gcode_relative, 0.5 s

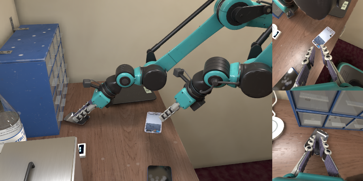R 900 -293 26, 71 -13 -69, -18 -98 0, 12. L 588 -157 95, 37 -44 -82, -76 -65 0, 20. Camera 803 531 607, -13 -85 -50, -99 15 0

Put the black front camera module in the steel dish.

T1 G91 G1 X-21.6 Y-1.6 Z54.7 A0.0 B0.0 C0.0 S38.5
